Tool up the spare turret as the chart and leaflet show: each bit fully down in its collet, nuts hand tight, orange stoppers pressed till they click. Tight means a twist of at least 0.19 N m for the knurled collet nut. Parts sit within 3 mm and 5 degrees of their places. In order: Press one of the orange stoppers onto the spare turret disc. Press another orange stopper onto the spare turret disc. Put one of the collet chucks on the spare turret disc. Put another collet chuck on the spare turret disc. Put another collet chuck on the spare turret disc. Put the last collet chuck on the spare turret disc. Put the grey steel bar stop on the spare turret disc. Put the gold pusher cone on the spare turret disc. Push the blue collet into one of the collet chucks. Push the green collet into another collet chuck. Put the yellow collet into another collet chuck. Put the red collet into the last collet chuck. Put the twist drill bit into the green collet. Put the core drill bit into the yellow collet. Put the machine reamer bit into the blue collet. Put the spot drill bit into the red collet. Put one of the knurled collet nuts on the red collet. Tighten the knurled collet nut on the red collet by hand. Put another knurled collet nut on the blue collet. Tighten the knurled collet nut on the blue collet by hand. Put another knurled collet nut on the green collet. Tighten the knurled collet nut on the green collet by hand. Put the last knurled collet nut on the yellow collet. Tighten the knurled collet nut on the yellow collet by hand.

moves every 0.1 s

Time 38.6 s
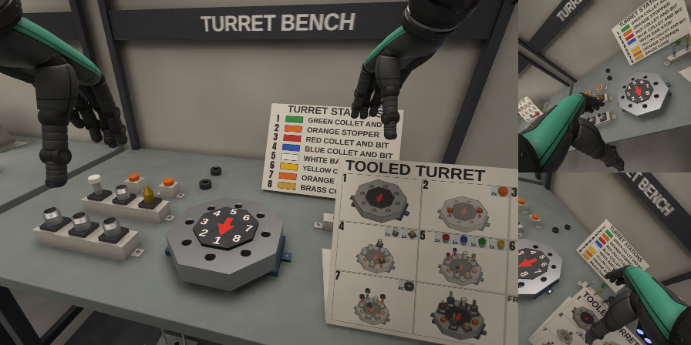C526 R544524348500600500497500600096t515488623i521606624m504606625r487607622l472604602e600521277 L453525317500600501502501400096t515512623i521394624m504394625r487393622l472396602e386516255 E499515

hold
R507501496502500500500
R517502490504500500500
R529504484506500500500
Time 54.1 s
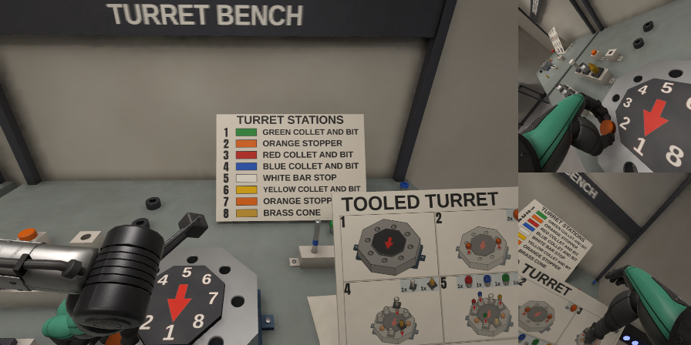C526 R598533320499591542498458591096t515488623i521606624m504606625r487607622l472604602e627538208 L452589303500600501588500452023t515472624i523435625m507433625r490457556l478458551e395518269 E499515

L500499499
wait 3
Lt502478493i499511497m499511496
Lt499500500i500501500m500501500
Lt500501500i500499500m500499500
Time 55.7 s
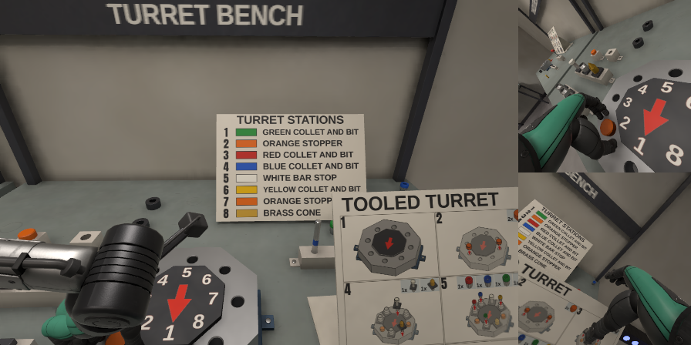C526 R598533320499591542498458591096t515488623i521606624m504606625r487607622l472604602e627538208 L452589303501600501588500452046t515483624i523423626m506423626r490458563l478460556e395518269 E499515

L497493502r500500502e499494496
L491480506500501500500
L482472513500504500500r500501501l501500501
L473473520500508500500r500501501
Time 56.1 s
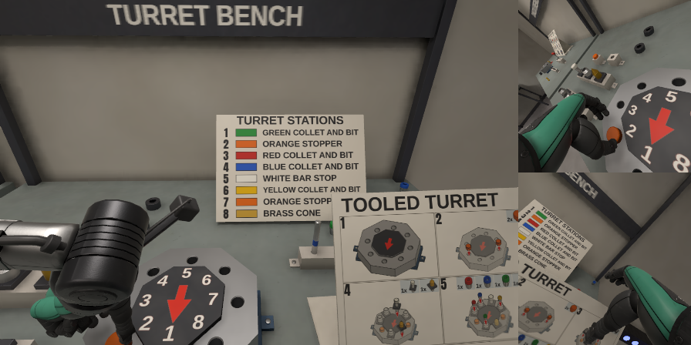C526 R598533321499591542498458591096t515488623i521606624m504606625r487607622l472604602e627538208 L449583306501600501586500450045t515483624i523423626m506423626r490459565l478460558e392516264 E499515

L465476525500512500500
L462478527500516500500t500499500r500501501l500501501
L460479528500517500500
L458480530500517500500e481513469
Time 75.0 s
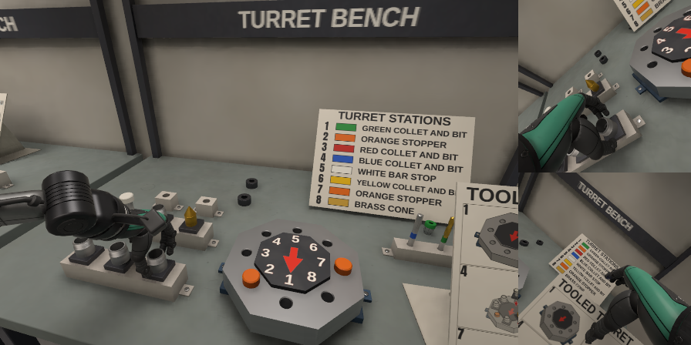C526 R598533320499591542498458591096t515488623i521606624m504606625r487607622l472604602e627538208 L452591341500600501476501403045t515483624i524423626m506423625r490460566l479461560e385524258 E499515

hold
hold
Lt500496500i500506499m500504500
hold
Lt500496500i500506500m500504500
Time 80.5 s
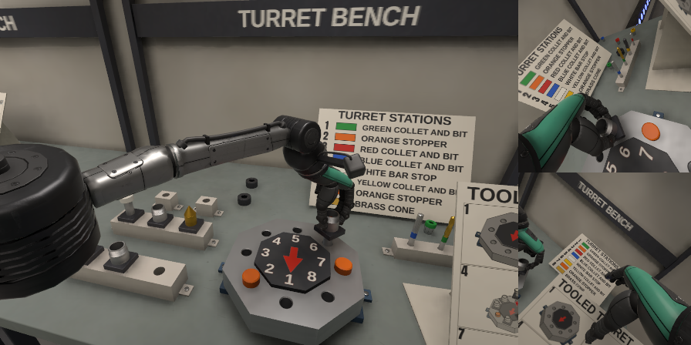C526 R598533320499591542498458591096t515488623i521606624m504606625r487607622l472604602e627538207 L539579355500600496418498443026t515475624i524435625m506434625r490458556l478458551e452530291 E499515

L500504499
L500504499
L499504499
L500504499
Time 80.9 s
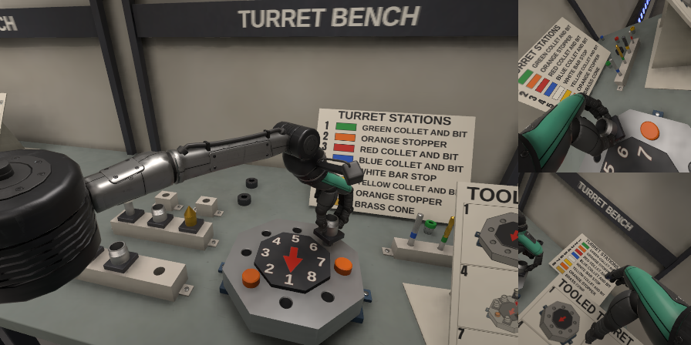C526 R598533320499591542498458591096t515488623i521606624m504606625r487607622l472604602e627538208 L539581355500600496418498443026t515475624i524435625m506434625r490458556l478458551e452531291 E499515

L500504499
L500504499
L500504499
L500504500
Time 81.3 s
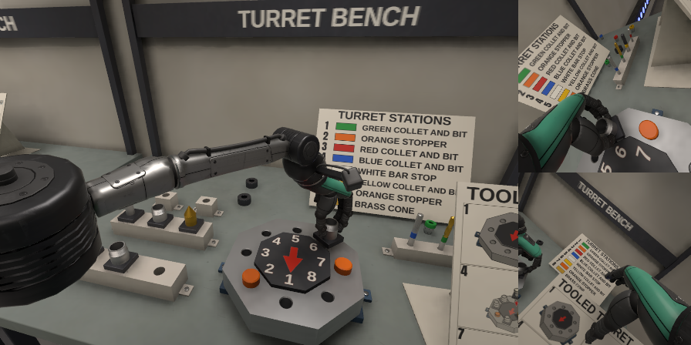C526 R598533320499591542498458591096t515488623i521606624m504606625r487607622l472604602e627538208 L539583355500600497418498443026t515475624i524435625m506434625r490458556l478458551e452532291 E499515

L500505500
L500505500t503477493m500509497r500499500
L500505500
L500503500
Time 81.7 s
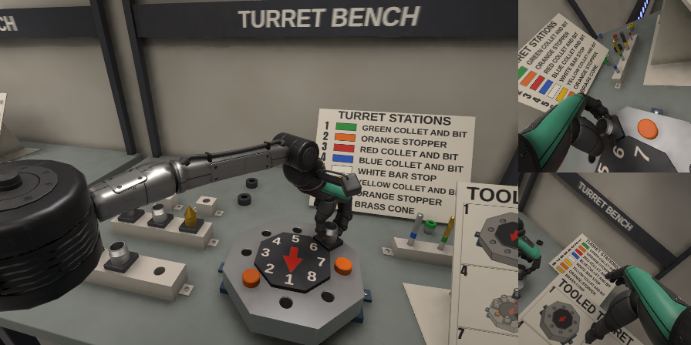C526 R598533320499591542498458591096t515488623i521606624m504606625r487607622l472604602e627538208 L539586355500600497418498443026t516475624i524435625m506434625r490457556l478458551e452533292 E499515

hold
hold
hold
L500499500
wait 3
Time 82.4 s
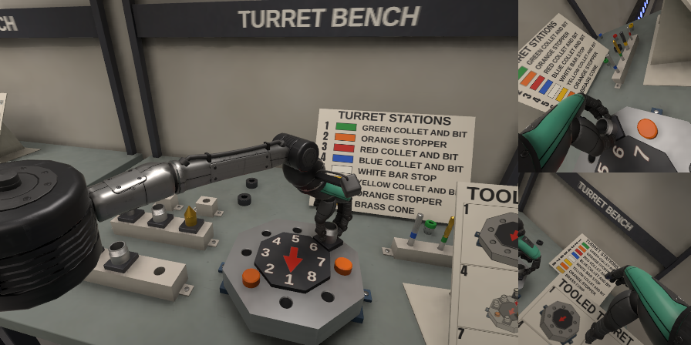C526 R598533320499591542498458591096t515488623i521606624m504606625r487607622l472604602e627538208 L539586355500600497418498443026t516476624i524435625m506434625r490457556l478458551e452533292 E499515

L500500500t501482495i498509498m500506498
Lt500494498i499503499m500502499
Lt500501500i500499500m500499500
Lt500501500m500499500
L500500500t500501500i500498500m500498500
Lt500501500i500498500m500497500
Lt500505500i500493500m500494500r500501501l500501501
Lt500508500i500491500m500492500r500500503l500500503
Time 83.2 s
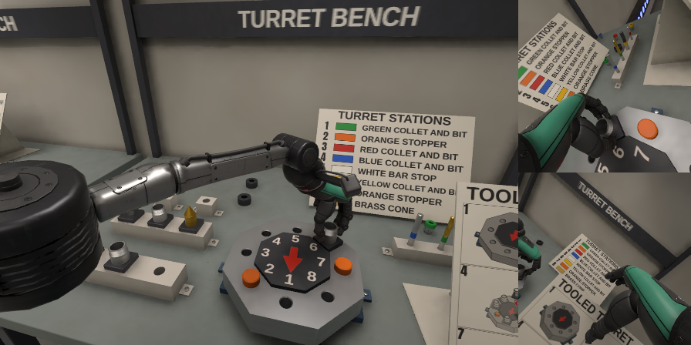C526 R598533320499591542498458591096t515488623i521606624m504606625r487607622l472604602e627538208 L539586355500600497418498443037t516481625i524429625m506429625r490457557l478459552e452534292 E499515

Lt500505500i500492500m500493500r500502506l501502505
Lr500501503l501501503
Lr500503504l501502505
Lt499499500r500502504
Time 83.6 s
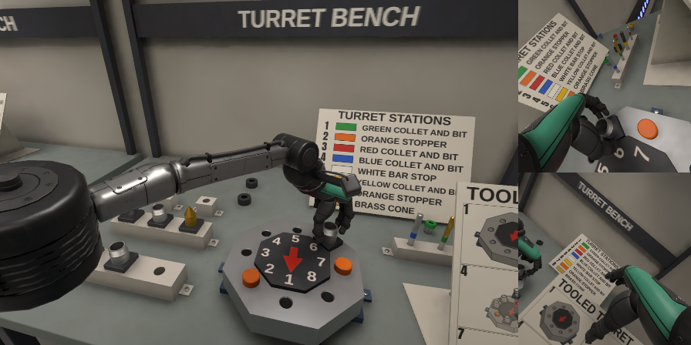C526 R598533320499591542498458591096t515488623i521606624m504606625r487607622l472604602e627538208 L539586355500600496418498443047t516484624i524423625m506423625r490460562l479461557e452534292 E499515

L500498500
L499488500l500500502
L498475500r500499501
L491465499501499500500r500499501
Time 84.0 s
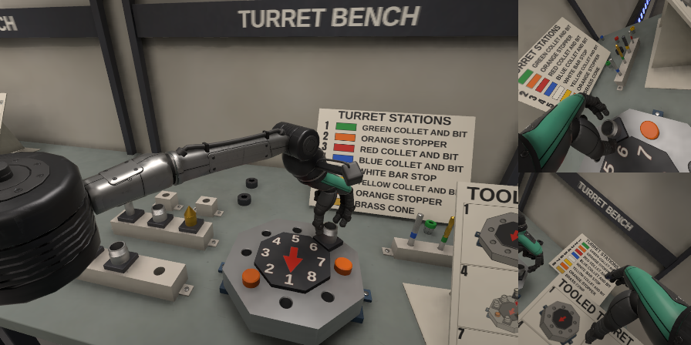C526 R598533320499591542498458591096t515488623i521606624m504606625r487607622l472604602e627538208 L538579355500600497418498443046t515484624i524423625m506423625r490460565l478461560e452532291 E499515

L481464497500497500500
L466471497500496500500r500500501e465481497
L454481496500495500500e455482495
L448491495500490500500
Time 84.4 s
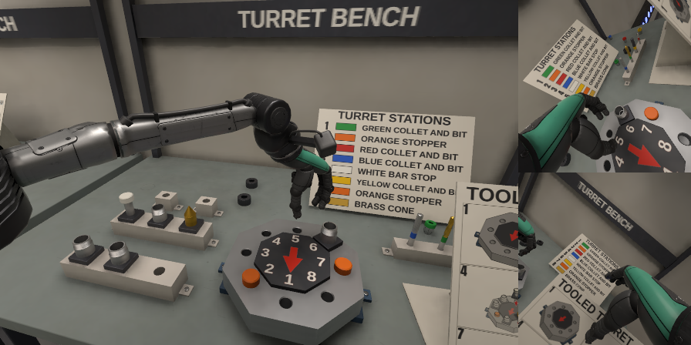C526 R598533320499591542498458591096t515488623i521606624m504606625r487607622l472604602e627538208 L523569354500600498422499437046t515484624i524423625m506423625r490460566l478461560e438524290 E499515

L448496494500485500500
L447501494500485501500
L446502494500487501500e456492483
L445504494500489500500e457496481
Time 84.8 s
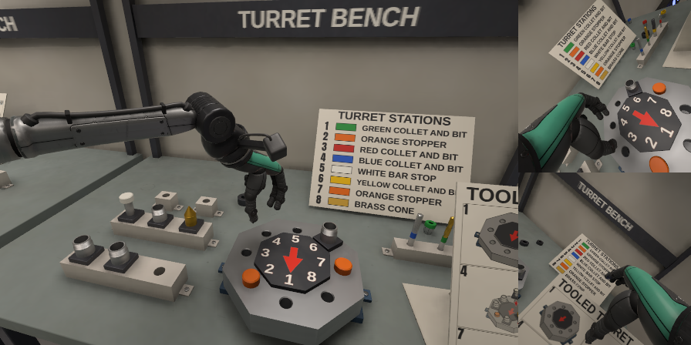C526 R598533320499591542498458591096t515488623i521606624m504606625r487607622l472604602e627538208 L501569352501600499436499423046t515484624i524423625m506423625r490460566l478461560e418520284 E499515

L446504494500490500500e459498479
L446505494499490501500e463500479
L446505495499490501500e465502477
L446504495500491501500e466503474
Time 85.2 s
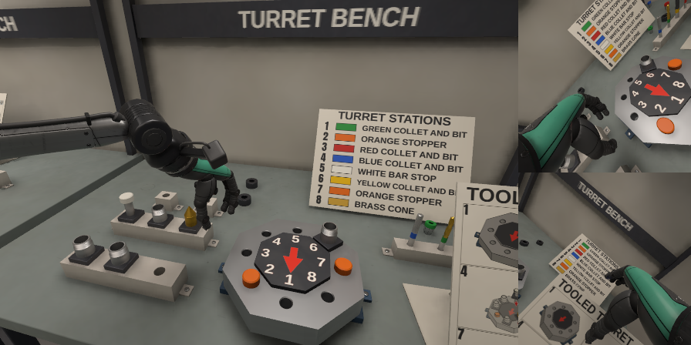C526 R598533320499591542498458591096t515488623i521606624m504606625r487607622l472604602e627538208 L478571350501600499448499414046t515484624i524423625m506423625r490460566l478461560e402520275 E499515

L446504494500491501500e468506474
L446505494500489501500e471506473
L446505495500488501500e474506473
L448505495500486500500e476508473
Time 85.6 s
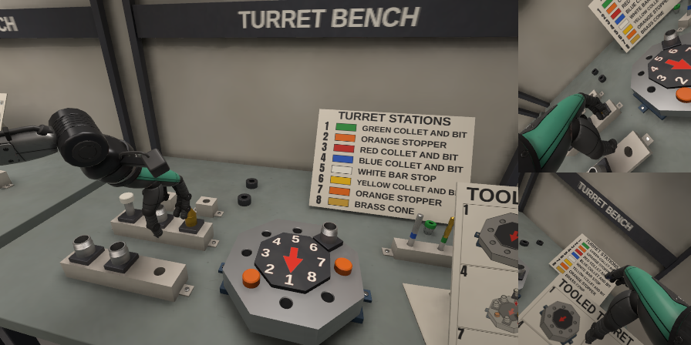C526 R598533320499591542498458591096t515488623i521606624m504606625r487607622l472604602e627538208 L456573348500600500463500407046t515484624i524423625m506423625r490460566l478461560e389522264 E499515

L449507494500484501500e479509474
L450509494500488501500e482509475
L453510495
L464512496500498500500
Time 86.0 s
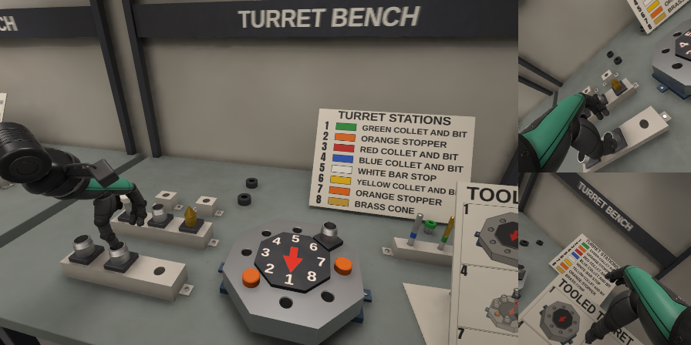C526 R598533320499591542498458591096t515488623i521606624m504606625r487607622l472604602e627538208 L436577346500600500476500403046t515484624i524423625m506423625r490460566l478461560e381527252 E499515

L476513498
L489508499
L496503500
hold
hold
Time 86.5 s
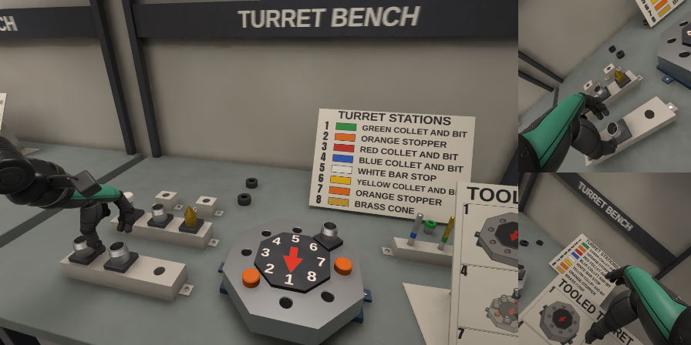C526 R598533320499591542498458591096t515488623i521606624m504606625r487607622l472604602e627538208 L431580345500600500477500403046t515484624i524423625m506423625r490460566l478461560e379529249 E499515

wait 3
L501500500
hold
L501500500
hold
hold
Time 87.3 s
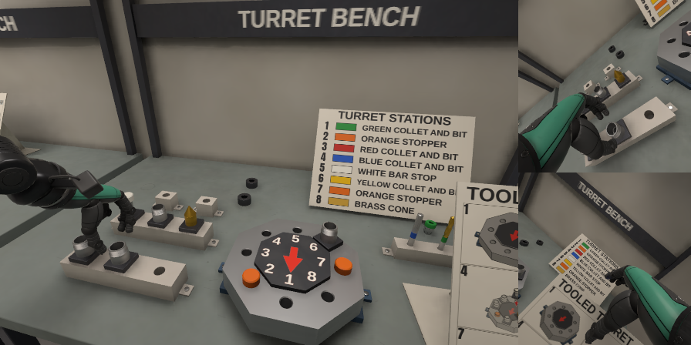C526 R598533320499591542498458591096t515488623i521606624m504606625r487607622l472604602e627538208 L431580345500600500477500403046t515484624i524423625m506423625r490460566l478461560e379529249 E499515

L500508500
L500517501501500500500
L499521501
L499518501
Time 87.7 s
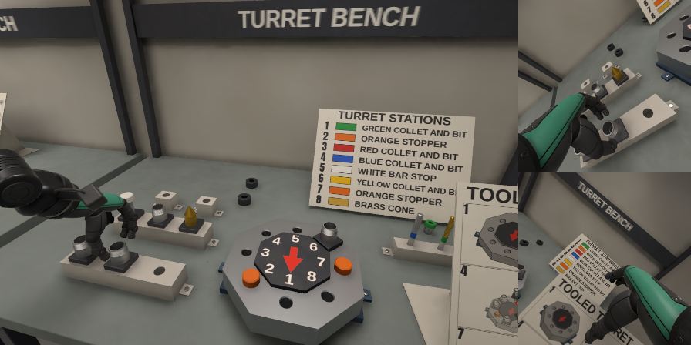C526 R598533320499591542498458591096t515488623i521606624m504606625r487607622l472604602e627538208 L431585346500600501476501403046t515484624i524423625m506423625r490460566l478461560e379531250 E499515

L499515501
L500513500
L500508500
hold
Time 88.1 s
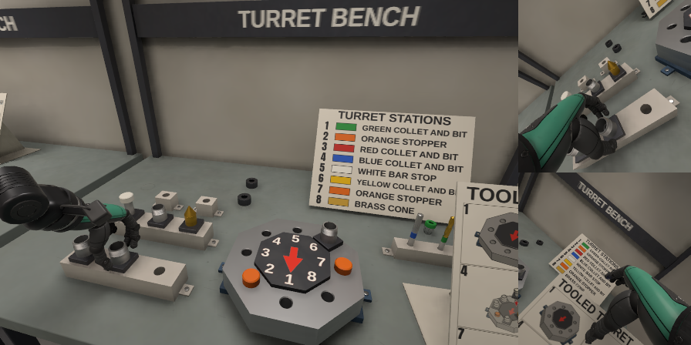C526 R598533320499591542498458591096t515488623i521606624m504606625r487607622l472604602e627538208 L431591346500600501476501403046t515484624i524423625m506423625r490460566l478461560e379532250 E499515

hold
hold
Lt500495500i500505500m500504500
hold
Lt500495500i500505500m500504500
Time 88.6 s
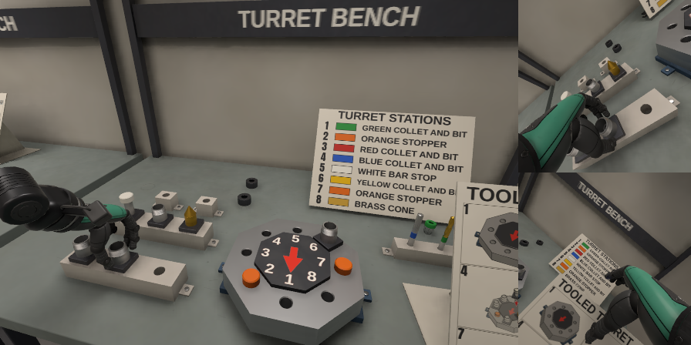C526 R598533320499591542498458591096t515488623i521606624m504606625r487607622l472604602e627538208 L431591346500600501477501403038t515480625i524427625m506426625r490460566l478461560e379532250 E499515

Lt500495500i500504500m500504500
Lt500496500i500504500m500504500
Lt500496500i500504500m500504500
Lt500501499i500504500m500504500
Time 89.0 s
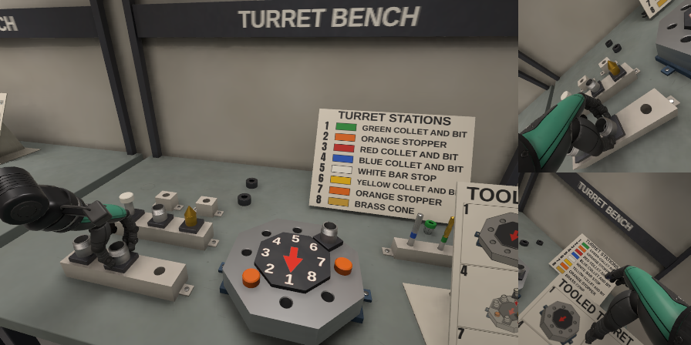C526 R598533320499591542498458591096t515488623i521606624m504606625r487607622l472604602e627538208 L431591346500600501477501403031t515477625i524432625m506431625r490460566l478461560e379532250 E499515

Li500504500m500504500
Lt500501500i499500500m500504500
Lt500495500i499502500m500501500
Lt501486497i499506498m500504498r500499498l501500498
Lt502477494i499511497m500508496r500500497
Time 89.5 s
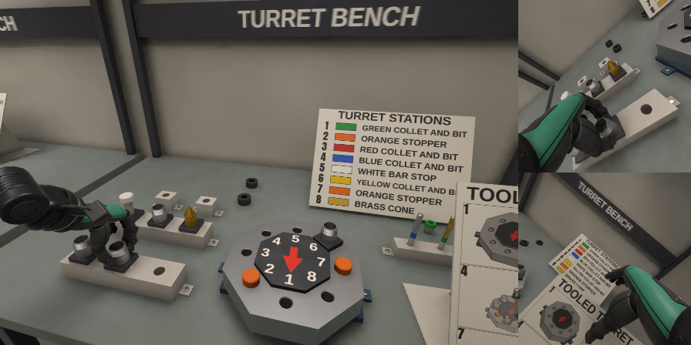C526 R598533320499591542498458591096t515488623i521606624m504606625r487607622l472604602e627538208 L431591346500600501477501403029t515477624i523433625m506433625r490460566l479461559e379532250 E499515

L500494499t502476493i499512497m500511496l501500497
L500483500i498512496m500511496r500500497e500493499
L501473501t502477493i498512496r500500497l501500497e501490499
L501467500r500500497
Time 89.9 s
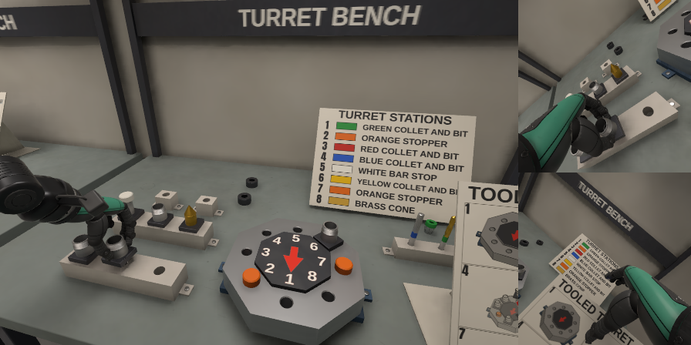C526 R598533320499591542498458591096t515488623i521606624m504606625r487607622l472604602e628538207 L431586346500600501477501403026t515475624i524435625m507433625r490460562l479461556e379530250 E499515

L508465501500502500500m499511496r500500497l500500498
L520463504500504501500r500499497l500500498
L533467508500508501500
L541476510500511500500r500499498l500499498e517485523
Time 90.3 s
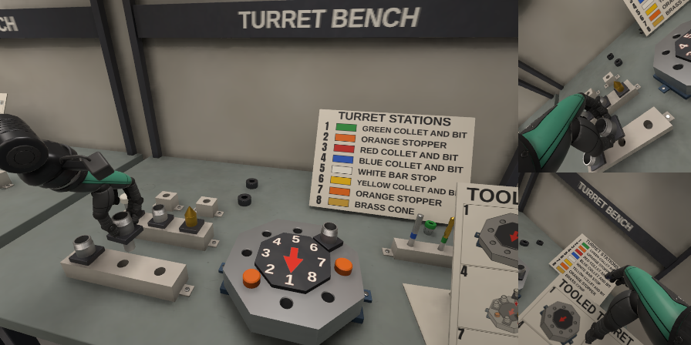C526 R598533320499591542498458591096t515488623i521606624m504606625r487607622l472604602e628538208 L437573347500600501473501404026t515475624i524435625m506433625r490460559l479461554e382526254 E499515

L546485511500515499500e520487526
L547490511500518500500
L550493511500519500500r499499499l500499499
L553497512500518500500
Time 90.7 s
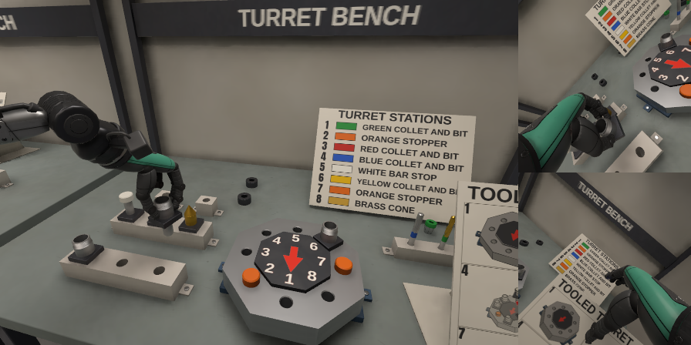C526 R598532320499591542498458591096t515488623i521606624m504606625r487607622l472604602e627538208 L458567352499600500449500414026t515475624i523435625m506433625r490459557l479459552e391522266 E499515

L556498513500517499500e534497532
L556498513500517499500r500499499l500499499
L553498512501518499500
L548501511500519500500
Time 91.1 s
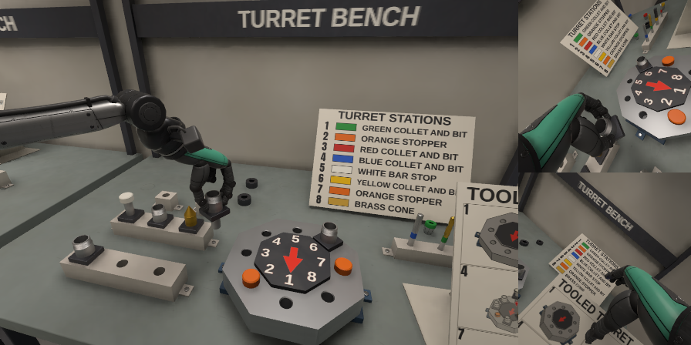C526 R598533320499591542498458591096t515488623i521606624m504606625r487607622l472604602e627538208 L479568357500600500431500428026t515475624i523435625m506433625r490458556l478458551e406522279 E499515

L546502511500517500500
L547503511501513499500e541507520
L542506509501509499500e537506515
L532510507501505500500e530506511
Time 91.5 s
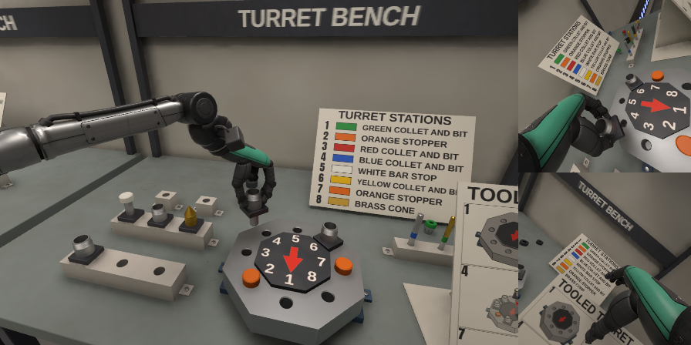C526 R598533320499591542498458591096t515488623i521606624m504606625r487607622l472604602e627538207 L499569361500600500417500445026t515475624i523435625m506433625r490458556l478458551e423526287 E499515

L519509504
L508504502
L501499500
hold
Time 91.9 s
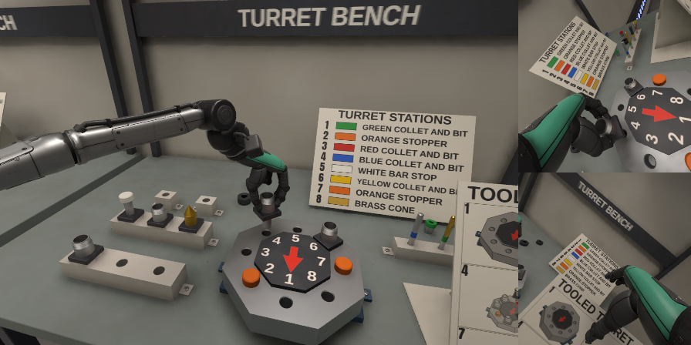C526 R598532320499591542498458591096t515488623i521606624m504606625r487607622l472604602e627538207 L506573363500600500415500447026t515475624i523435625m506433625r490458556l478458551e428527289 E499515

hold
hold
hold
L500500499500499500500
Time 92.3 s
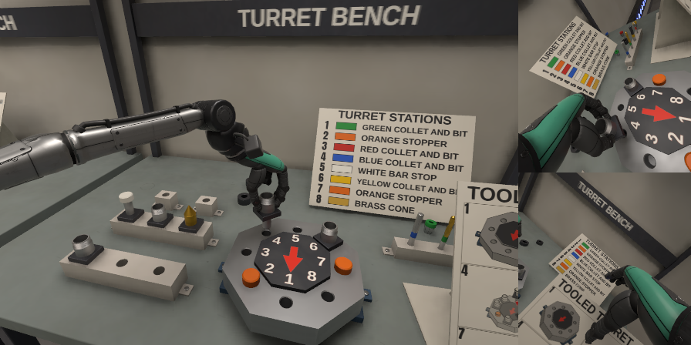C526 R598533320499591542498458591096t515488623i521606624m504606625r487607622l472604602e627538207 L506573363500600500415500447026t515475624i523435625m506433625r490458556l478458551e428527289 E499515

L500503498500498501500
L500504498500497501500
L500504498500497501500
L500504498501497501500
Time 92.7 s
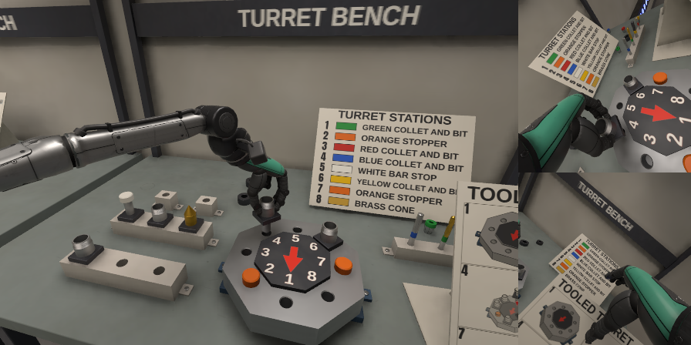C526 R598533320499591542498458591096t515488623i521606624m504606625r487607622l472604602e627538208 L506575362498600500417499444026t515475624i523435625m506433625r490458556l478458551e428527289 E499515

L500504499
L500503499500499500500
L500504499
L500504499
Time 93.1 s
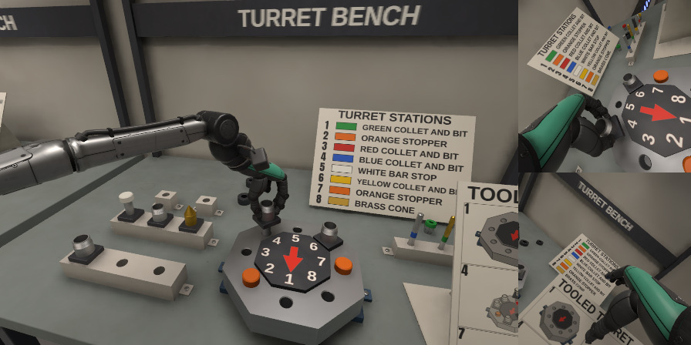C526 R598533320499591542498458591096t515488623i521606624m504606625r487607622l472604602e627538208 L506577362498600500418499442026t515475624i523435625m506433625r490458556l478458551e427528289 E499515

L500504500
L499505500
L500505499
L500504499
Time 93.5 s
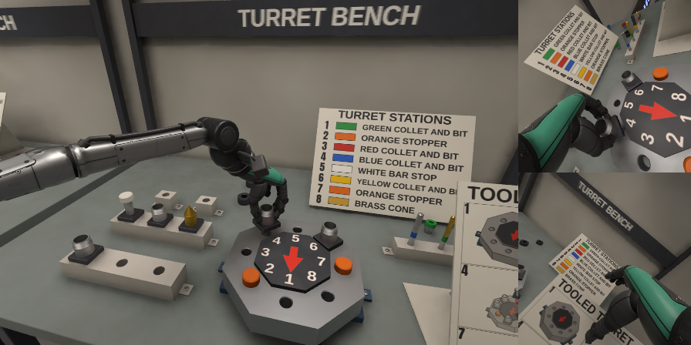C526 R598533320499591542498458591096t515488623i521606624m504606625r487607622l472604602e627538207 L506580362498600500418499443026t515475624i523435625m506433625r490458556l478458551e427529289 E499515

L500503499
L499504499
L500504499
L500504500
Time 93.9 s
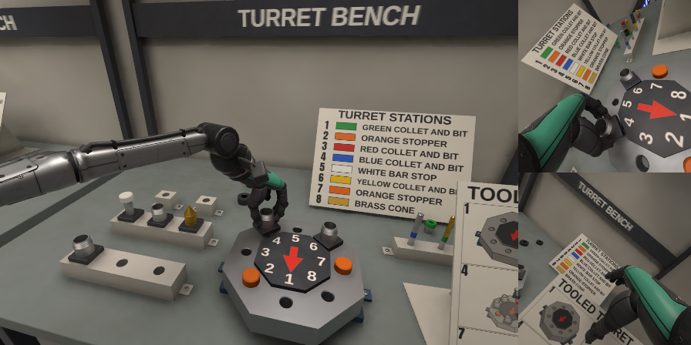C526 R598533320499591542498458591096t515488623i521606624m504606625r487607622l472604602e627538207 L506582362498600500418499442026t515475624i523435625m506433625r490458556l478458551e427530289 E499515

L500504500
L499504499
L500504499
L500504500
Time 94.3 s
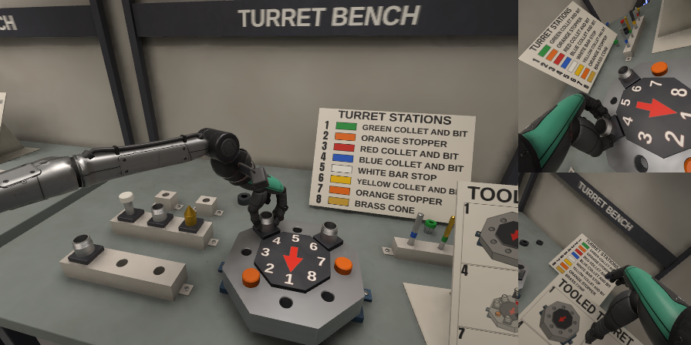C526 R598533320499591542498458591096t515488623i521606624m504606625r487607622l472604602e627538207 L506585363498600500418499443026t515475624i523435625m506433625r490458556l478458551e427531289 E499515

L500503499
L500501499
L499501499
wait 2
L500498500
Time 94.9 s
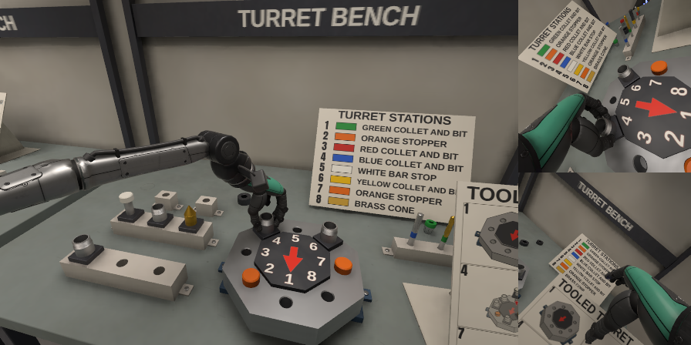C526 R598533320499591542498458591096t515488623i521606624m504606625r487607622l472604602e627538208 L506586363498600501418499442026t515475624i523434625m506433625r490458556l478458551e427532289 E499515

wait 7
L500500500t501484496i499508498m500508497
Lt500495499i500502499m500503499
Lt500501500i500499500m500499500
Lt500501500i500499500m500499500
Lt500501500i500498500m500498500
Lt500502500i500497500m500497500
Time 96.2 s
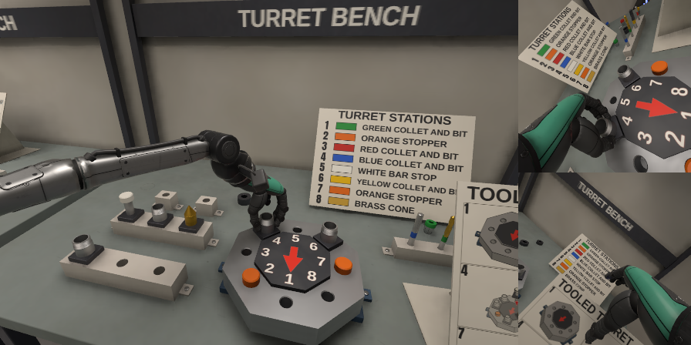C526 R598533320499591542498458591096t515488623i521606624m504606625r487607622l472604602e627538208 L506586363498600500418499442030t515477624i524433625m506432625r490458556l478458551e427532290 E499515

Lt500506500i500493500m500493500r500501502l500501501
Lt500507500i500492500m500492500r500501504l501502503
L500499499t500505500i500493500l501502506
Lr500501507l500500504
